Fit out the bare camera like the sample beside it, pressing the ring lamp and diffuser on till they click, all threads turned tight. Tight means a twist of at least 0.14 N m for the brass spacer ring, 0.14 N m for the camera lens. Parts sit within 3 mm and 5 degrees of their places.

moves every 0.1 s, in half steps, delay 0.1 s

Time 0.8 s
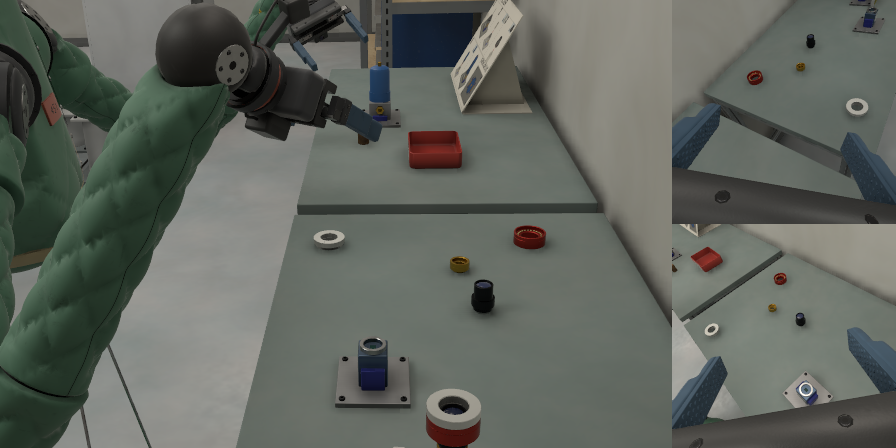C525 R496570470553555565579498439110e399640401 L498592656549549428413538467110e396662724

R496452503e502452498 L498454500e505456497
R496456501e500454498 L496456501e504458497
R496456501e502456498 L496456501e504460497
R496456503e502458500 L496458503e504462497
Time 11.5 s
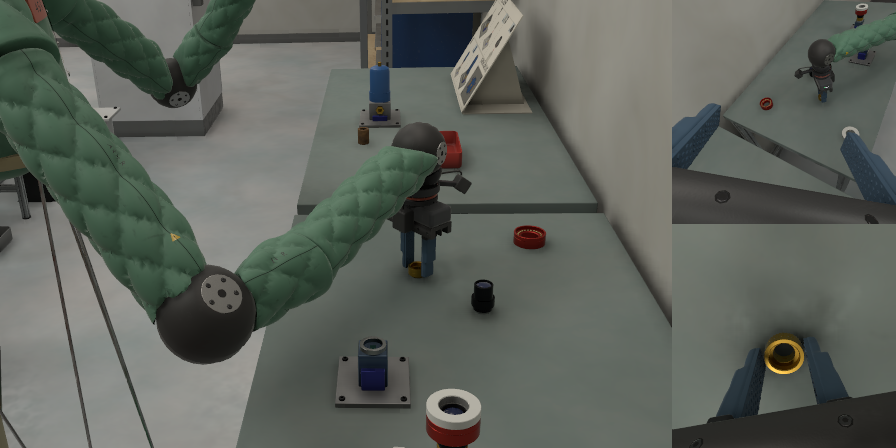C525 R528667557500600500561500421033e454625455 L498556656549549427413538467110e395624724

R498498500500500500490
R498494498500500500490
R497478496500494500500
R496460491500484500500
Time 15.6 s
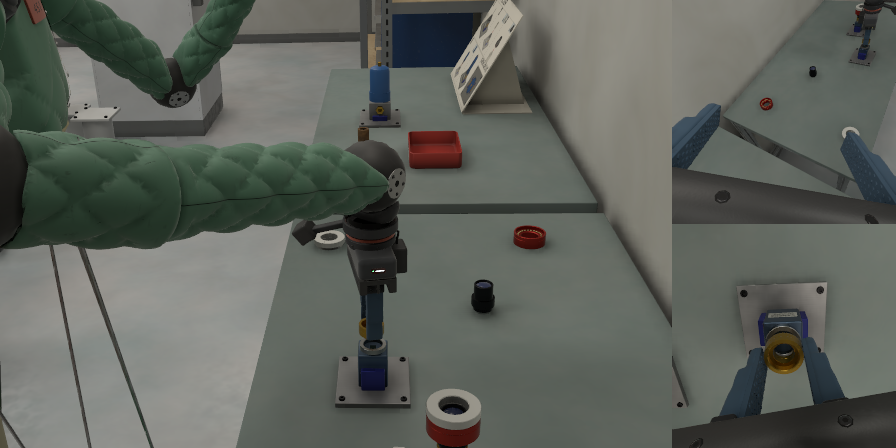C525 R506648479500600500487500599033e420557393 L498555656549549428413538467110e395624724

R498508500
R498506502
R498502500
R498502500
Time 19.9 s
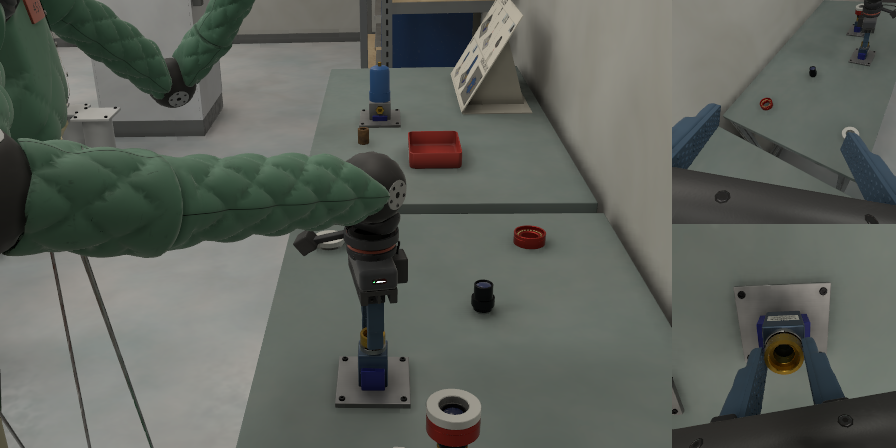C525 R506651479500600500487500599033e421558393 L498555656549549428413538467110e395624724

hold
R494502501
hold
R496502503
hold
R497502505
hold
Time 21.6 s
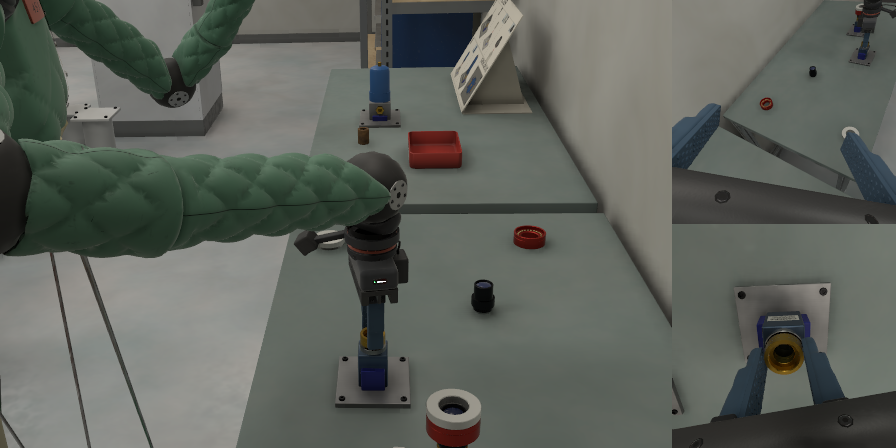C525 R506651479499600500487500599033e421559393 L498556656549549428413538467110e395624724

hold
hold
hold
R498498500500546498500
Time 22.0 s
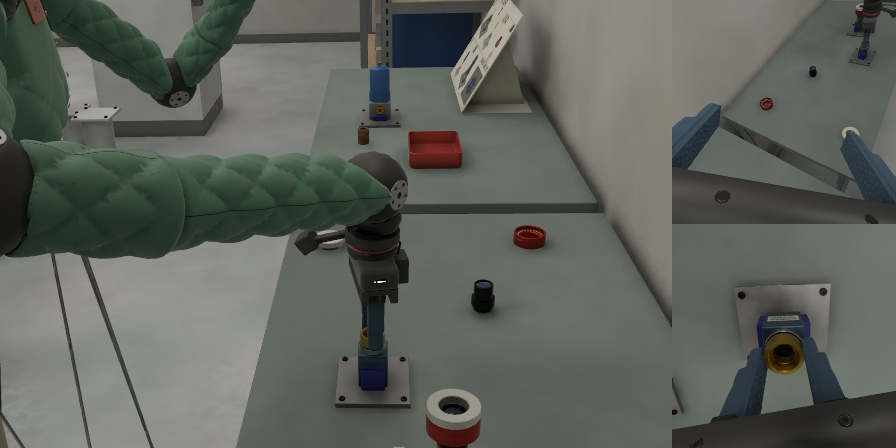C525 R506651479499600500487500599033e421559393 L498555656549549428413538467110e395624724

R498498500499590496500
R498498500500606498500
R498498500500610498500
R496498501500608498500
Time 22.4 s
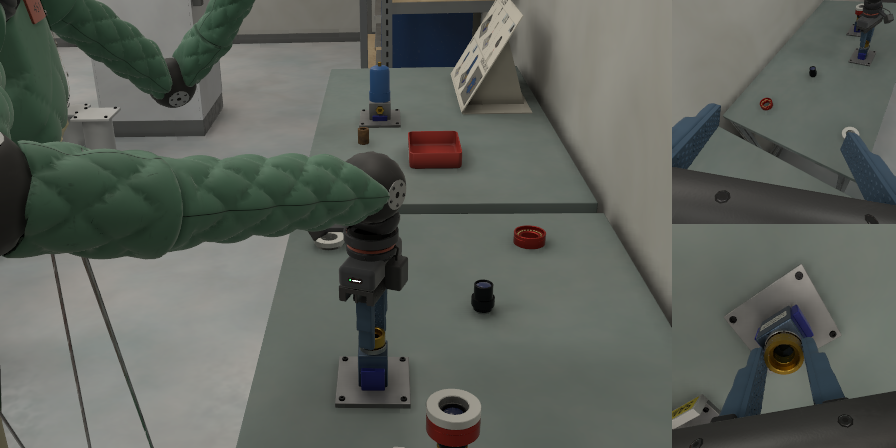C525 R506651479500600500548500587033e421559393 L498555656549549428413538467110e395624724

R496498501500608500500
R496498501500608500500
R496498503500606500500
R496498503500606500500
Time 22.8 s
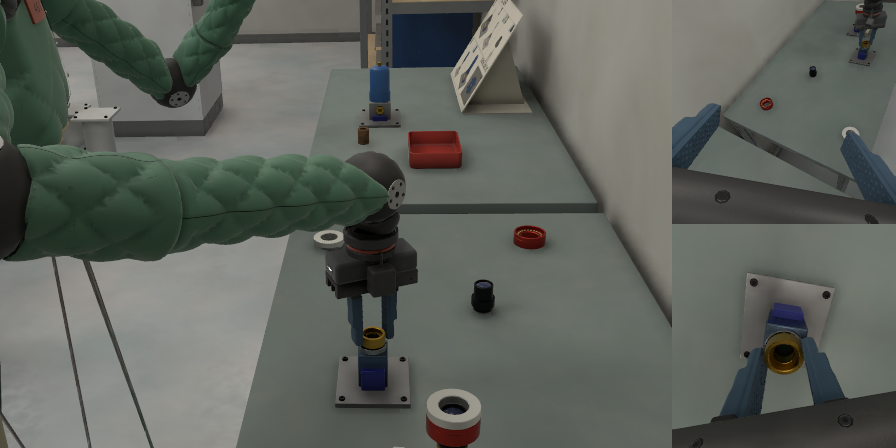C525 R506651479500600500597500524033e420560393 L498555656549549428413538467110e395624724

R496498503502606500500
R496498503502606500500
R496498503500608500500
R496498503500606500500
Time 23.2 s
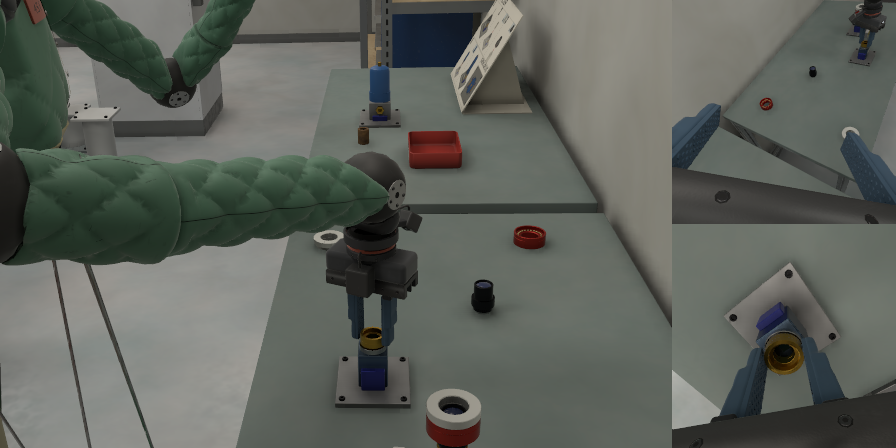C525 R506651479500600500584500446033e420561393 L498555656549549428413538467110e395624724

R496498503500606500500
R496498503500610500500
R496498503500610500500
R496498503500606500500e507512505
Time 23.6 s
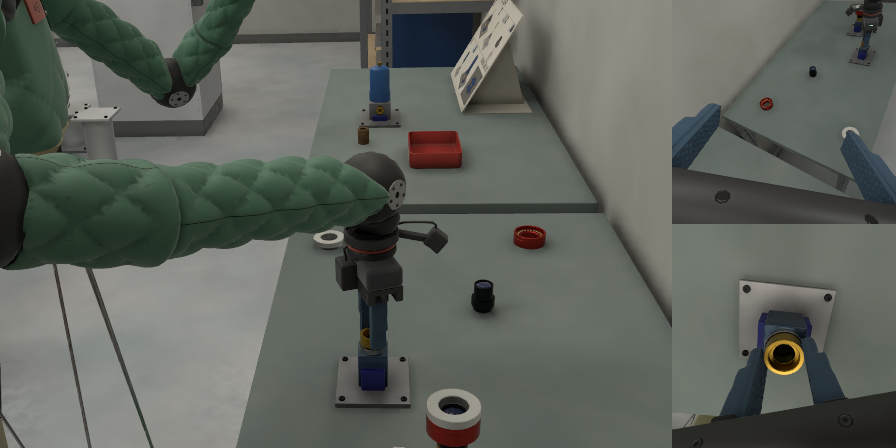C525 R506651479500600500518500402033e419562393 L498555656549549428413538467110e395624724

R496498503500608500500
R496498503500608500500
R496498503502606498500
R498496502502606500500
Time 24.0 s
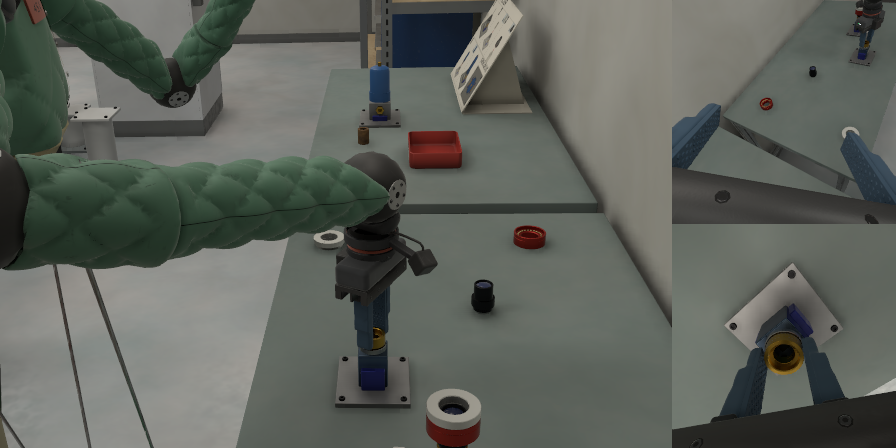C525 R506651479500600500441500419033e420562393 L498556656549549428413538467110e395624724

R498494502502610500500
R498492502502610500500
R498490502500604500500
R498490502500570498500
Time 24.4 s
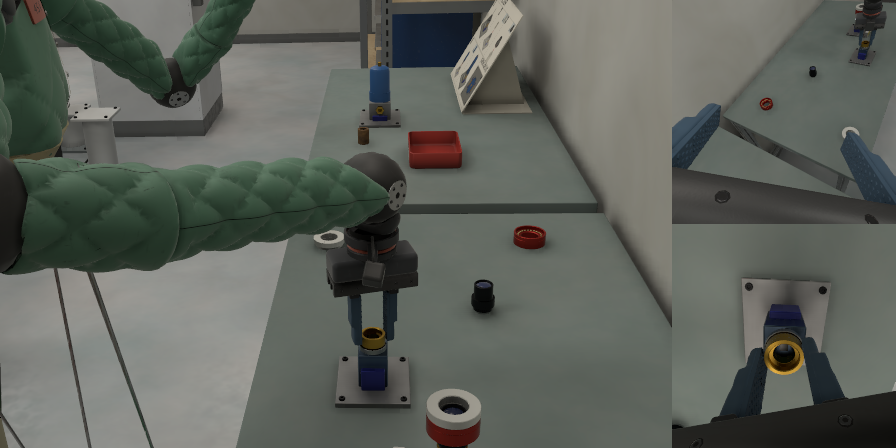C525 R506651479500600500401500488033e419563393 L498555656549549428413538467110e395624724

R498490502500526498500
hold
hold
R496496501500500500500
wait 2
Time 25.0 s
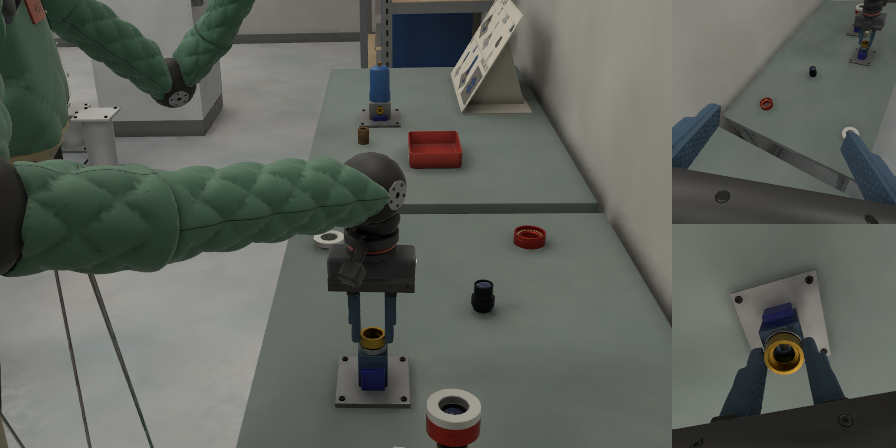C525 R506651479500600500400500509033e419563393 L498555656549549428413538467110e395624724

hold
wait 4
R498496500500500500510
R498496500500500500508
hold
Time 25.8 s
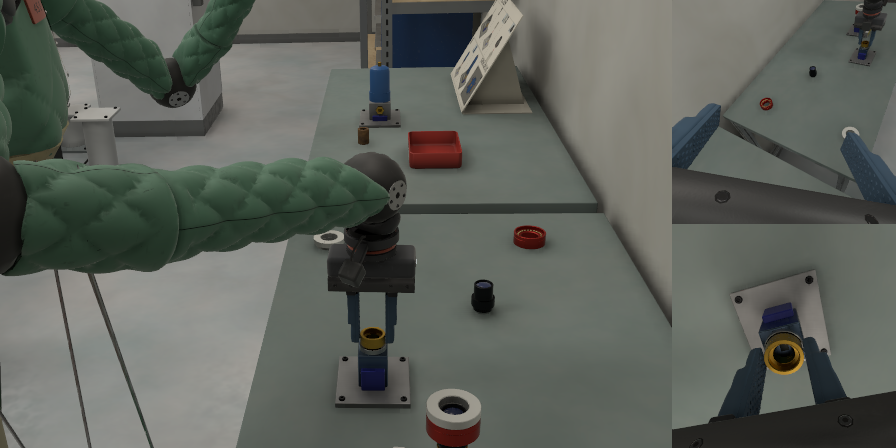C525 R506651479500600500400500510042e419563393 L498555656549549428413538467110e395624724

hold
R498498500500494500500
R496498503500458498500
R496496503500418498500
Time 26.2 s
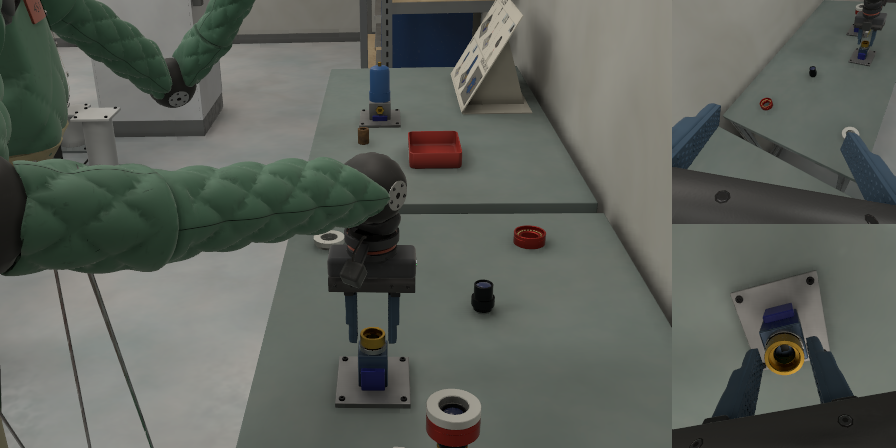C525 R506651479500600500400500504041e419563393 L498555656549549428413538467110e395624724

R496494503500396500500
R498496502500392500500
R498498500500390500500
R498498500500392500500
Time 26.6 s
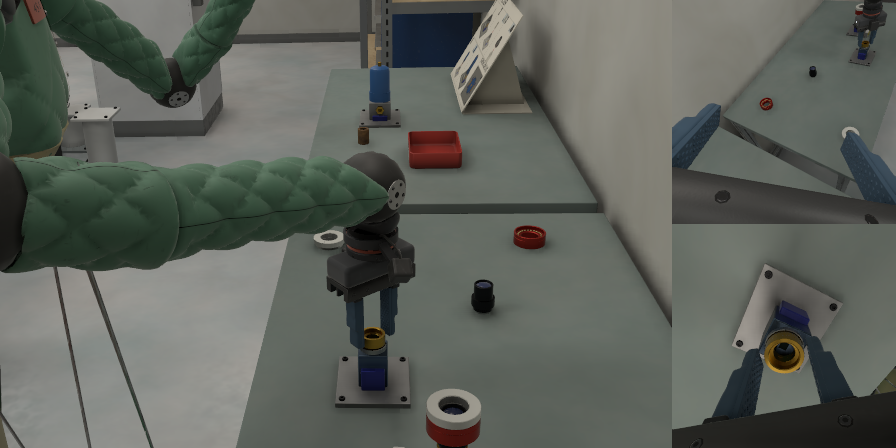C525 R506651479500600500425500433041e419563393 L498555656549549428413538467110e395624724

R498496500500394498500
R496496501500390498500
R496496501498392500500
R496496503498392500500
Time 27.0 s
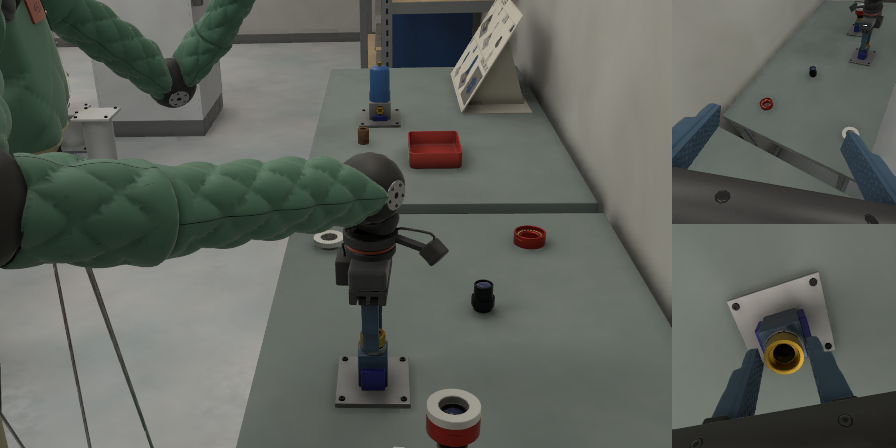C525 R506651479501600500497500400041e419561393 L498555656549549428413538467110e395624724

R498496502500392500500
R498496500500392500500
R498496500500392500500
R496496501500392500500
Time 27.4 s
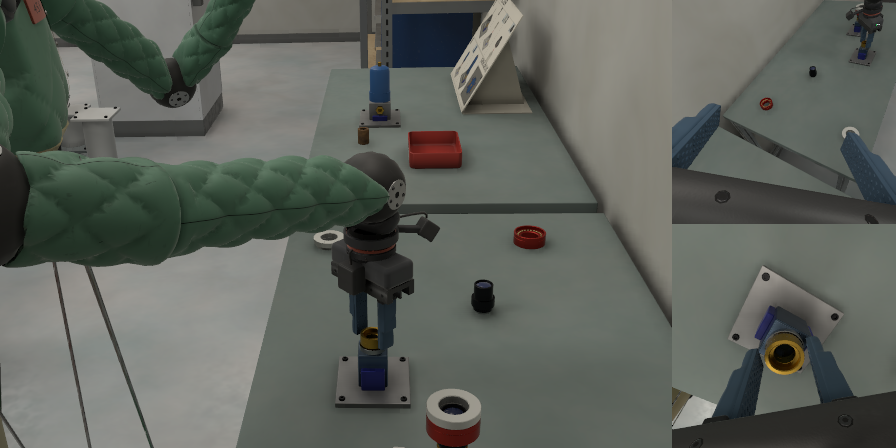C525 R506651479500600500578500437041e420561393 L498556656549549428413538467110e395624724

R496498501500392500500
R498498500500394500500
R498496502500392500500
R498494502500394500500
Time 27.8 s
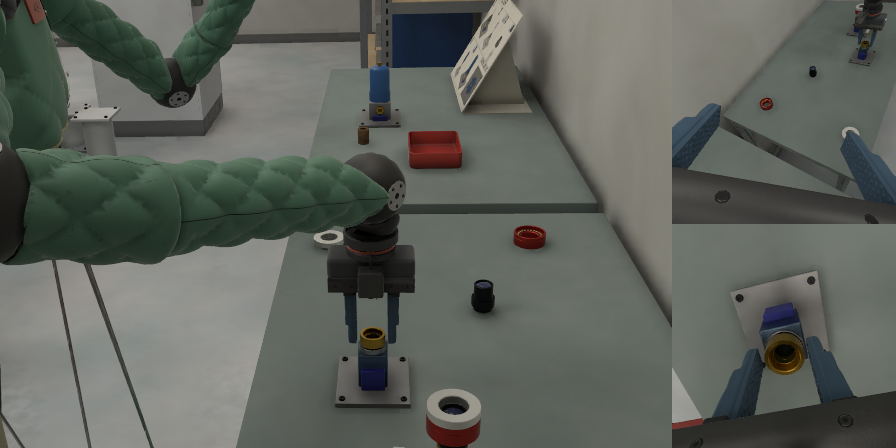C525 R506651479500600500599500514041e420560393 L498555656549549428413538467110e395624724

R498496500500394500500
R496498501500392500500
R496498501500394498500
R498496500500392498500
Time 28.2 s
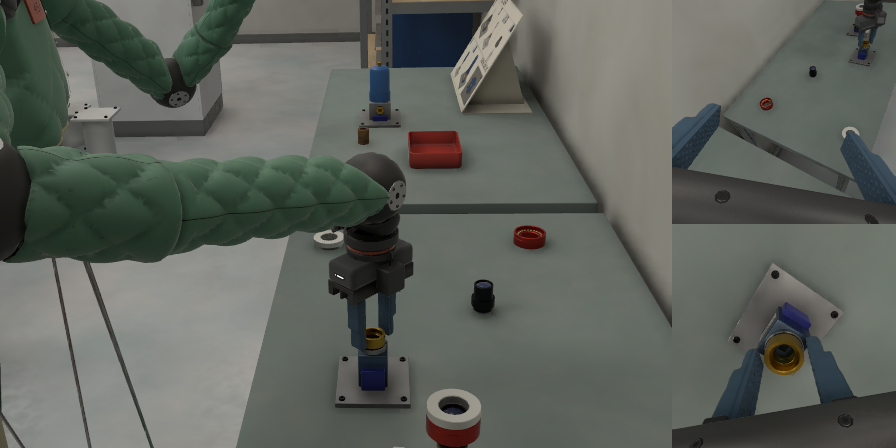C525 R506651479500600500567500575041e420560393 L498556656549549428413538467110e395624724

R498494500498390500500
R498496502498396500488
R498498502500426500500
R496498503500468500500
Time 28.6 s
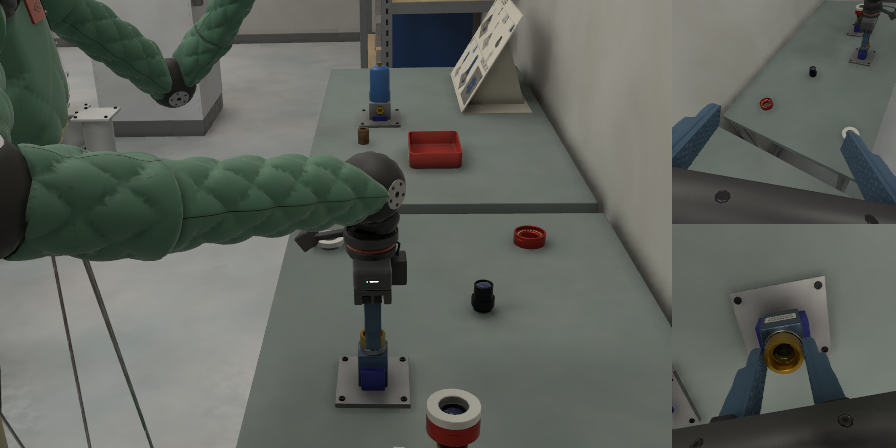C525 R506651479500600500495500600033e420560393 L498555656549549428413538467110e395624724

hold
R496498503500502500493
R496498503500534500504
R496498503500576500500
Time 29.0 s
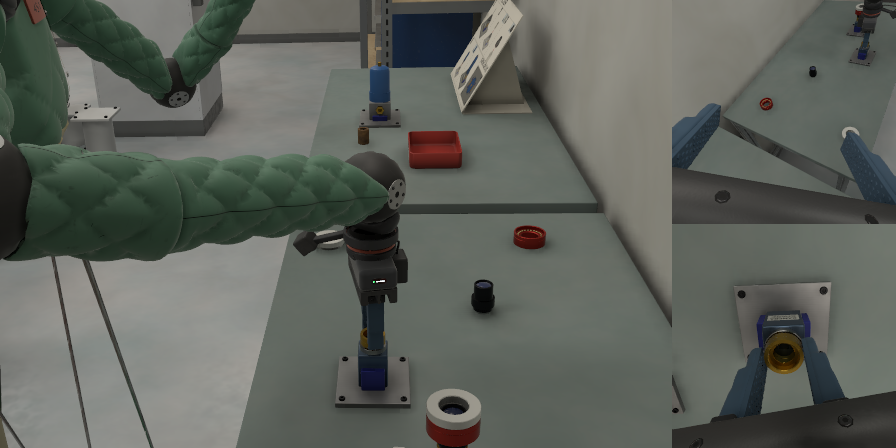C525 R506651479500600500491500600033e420559393 L498556656549549428413538467110e395624724

R496498503502602500500e509508506
R496498503502608500500
R496498503502610500500
R496498503502608500500
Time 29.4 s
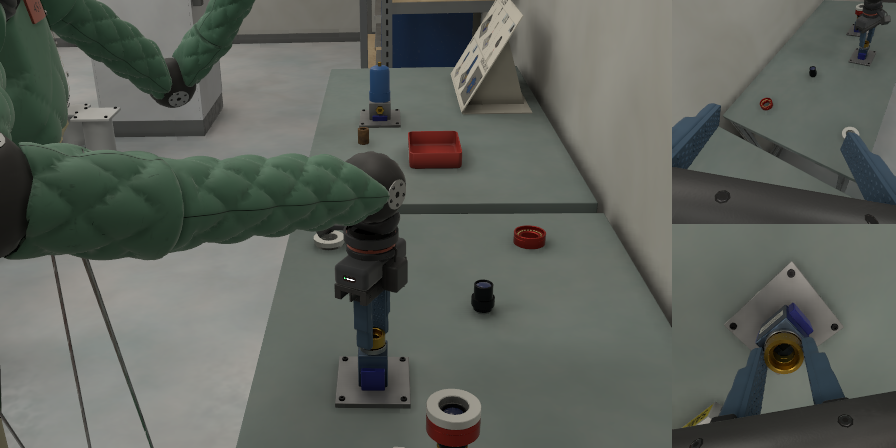C525 R506651479500600500567500574033e420559393 L498556656549549428413538467110e395624724

R496498503502610500500
R496498503502610500500
R496498503500610500500
R496498503500610498500
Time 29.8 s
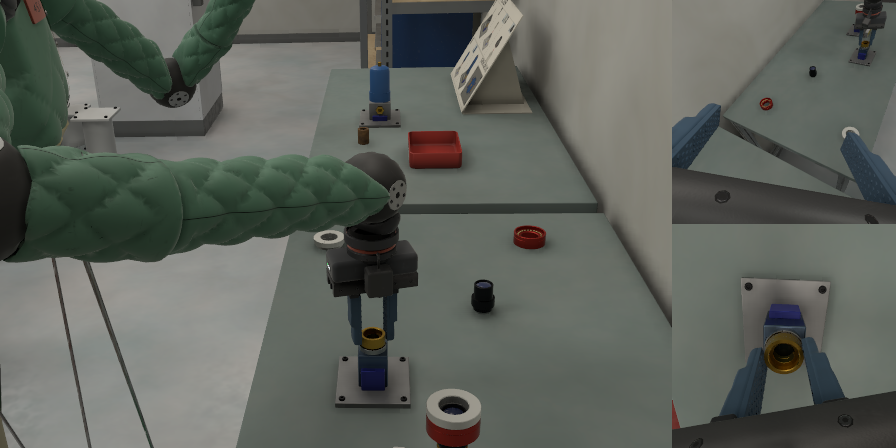C525 R506651479500600500599500511033e420560393 L498555656549549428413538467110e395624724

R496498503500610498500
R496498503502610500500
R496498503502612500500
R496498503500610500500
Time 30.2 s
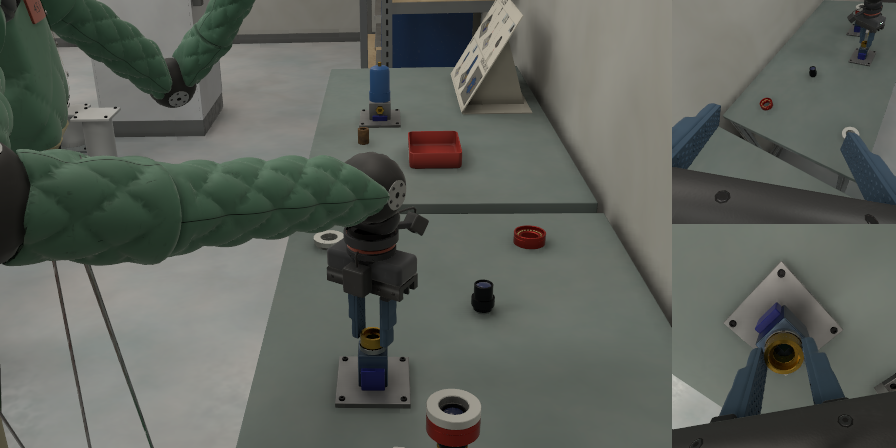C525 R506651479500600500576500436033e420561393 L498555656549549428413538467110e395624724

R496498503500610500500
R496498503500610500500
R496498503500608500500
R496498503500608500500
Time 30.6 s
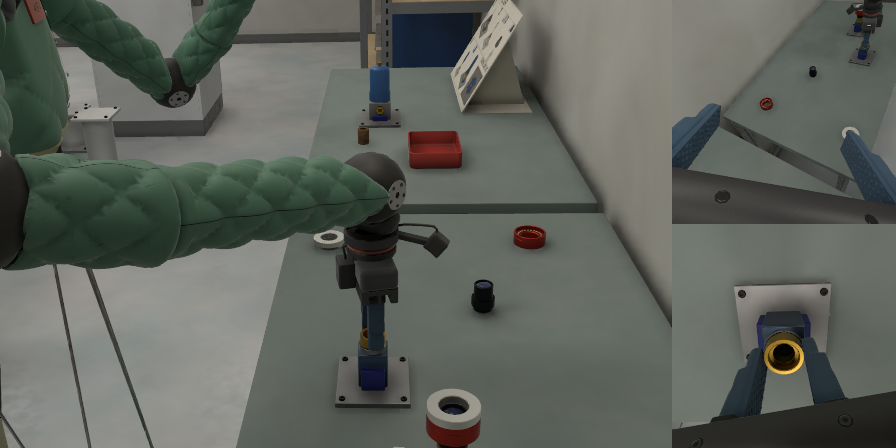C525 R506651479500600500505500400033e419562393 L498555656549549428413538467110e395624724

R496498503500610500500
R496498503500608498500
R496498503500608498500
R496498503502610500500e505514505
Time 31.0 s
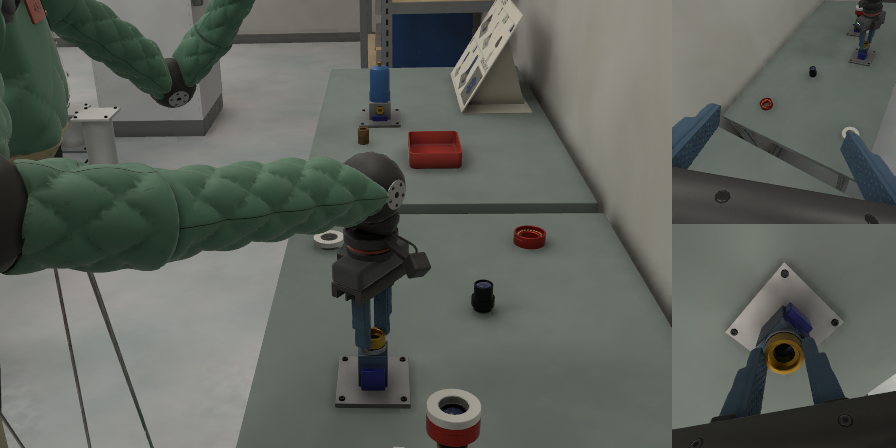C525 R506651479501600499431500427033e419563393 L498555656549549428413538467110e395624724

R496498503502612500500
R496498503502608500500
R496498503502586500500
R496498503500542500500
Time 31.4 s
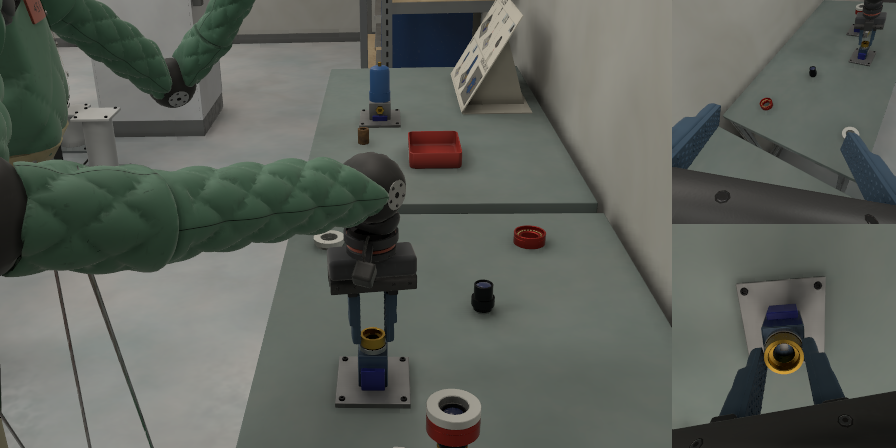C525 R506651479500600500400500499033e419563393 L498556656549549428413538467110e395624724

hold
hold
R498496500
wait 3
R498496502500500500510
R496496503500500500508
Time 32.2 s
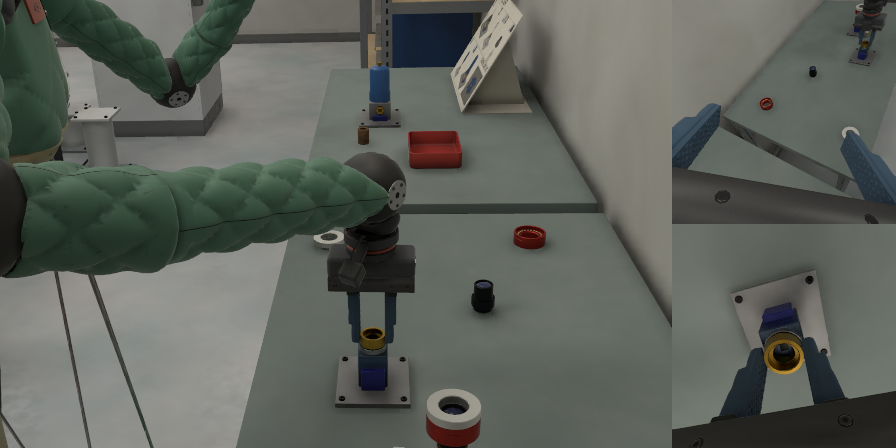C525 R506651479500600499400500509033e419564393 L498555656549549428413538467110e395624724

hold
R498496500
R498496500500498500500
R498496500500464500500
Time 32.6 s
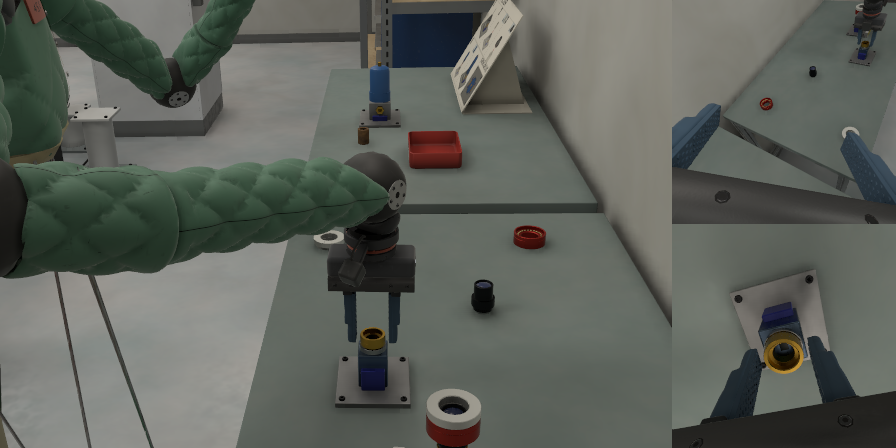C525 R506651479500600500400500509043e419564393 L498556656549549428413538467110e395624724

R496498501500420500500
R496498501500398498500
R498496500500394498500
R498496500500392500500
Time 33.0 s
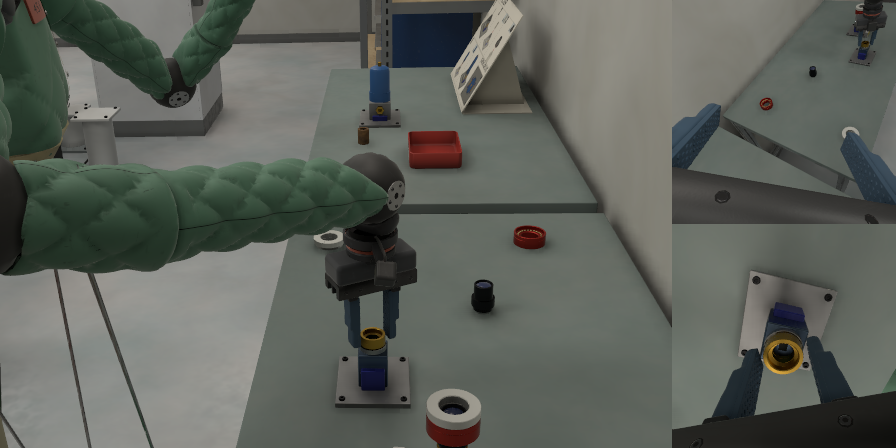C525 R506651479501600500412500452041e419563393 L498555656549549428413538467110e395624724

R498496502500392500500
R498496502500394500500
R498496500500392500500
R496496501500394500500
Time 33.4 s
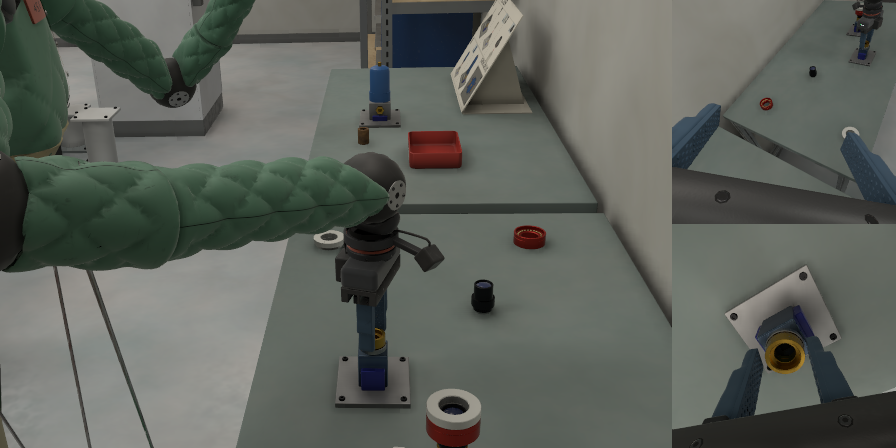C525 R506651479500600500476500403041e419562393 L498555656549549428413538467110e395624724

R496496501500394500500
R496498501500390500500
R498498500500390498500
R498496502500392498500
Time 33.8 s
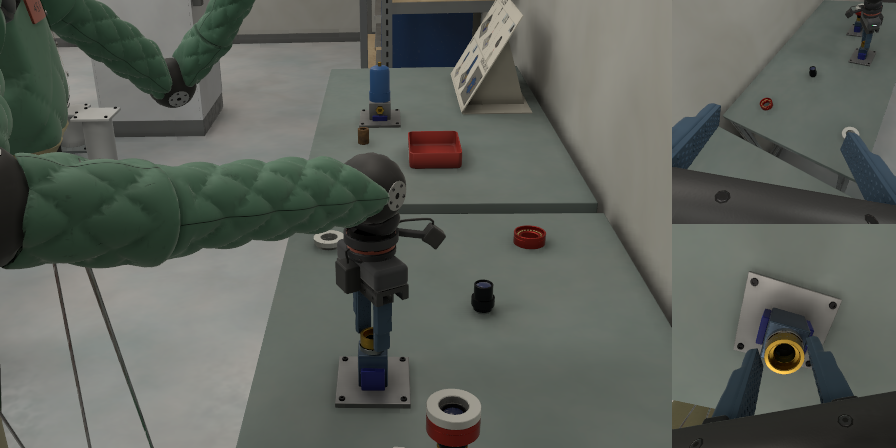C525 R506652479500600500562500422041e419561393 L498555656549549428413538467110e395624724

R498496502498394500500
R496496501498394500500
R496496501500390500500
R498496500500394500500
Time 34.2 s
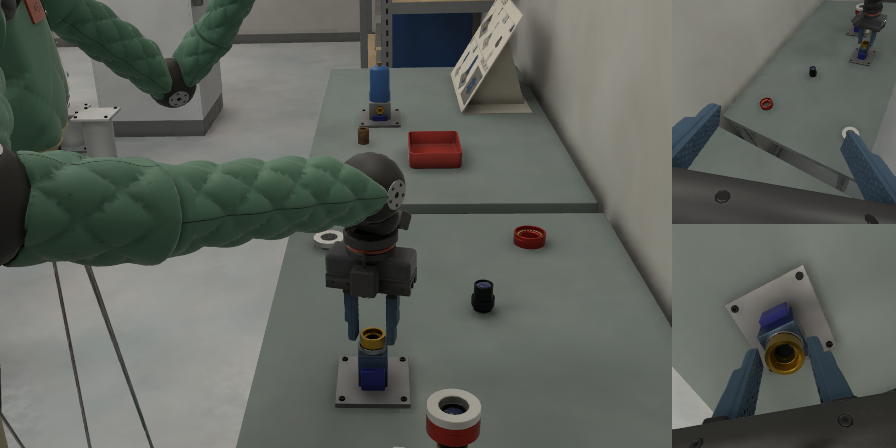C525 R506651479500600500598500482041e420561393 L498556656549549428413538467110e395624724

R498496500500394500500
R498496500500392500500
R498498502500392500500
R496498503500392500500
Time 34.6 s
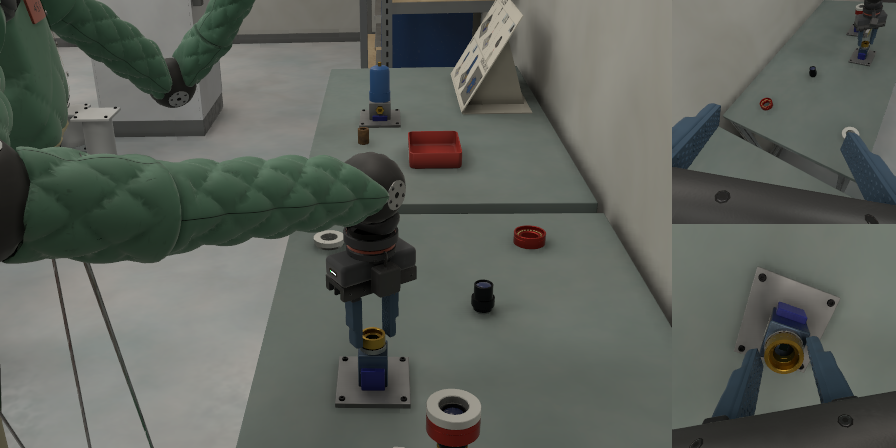C525 R506651479500600500574500567041e420560393 L498555656549549428413538467110e395624724

R496496501500394500500
R498496500498392500500
R498496500498392500488
R498496502500420500500
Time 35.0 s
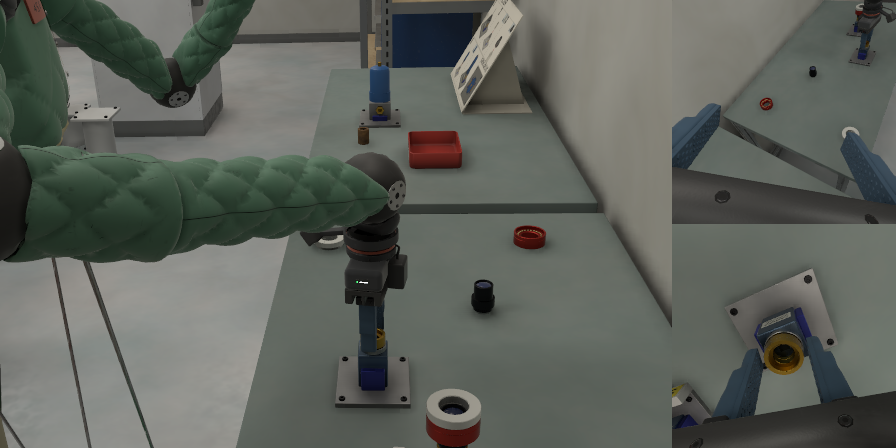C525 R506651479500600500504500600041e420560393 L498555656549549428413538467110e395624724

R498496500500462500500
hold
hold
R496496503500530498493
